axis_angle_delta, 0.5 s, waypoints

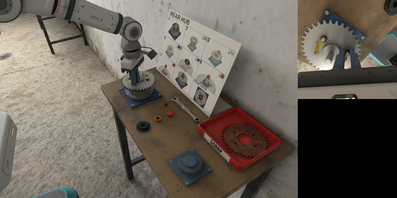R 679 99 96, -1 0 -100, -69 -73 0, 12. Base. Camera 498 -594 605, 25 72 -65, 93 -36 -4

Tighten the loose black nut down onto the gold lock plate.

position: -0.5 -0.1 0.1; rotation: 0.00 0.00 -1.00 67.7; gripper: 0.9
base: 0.0 0.0 0.0
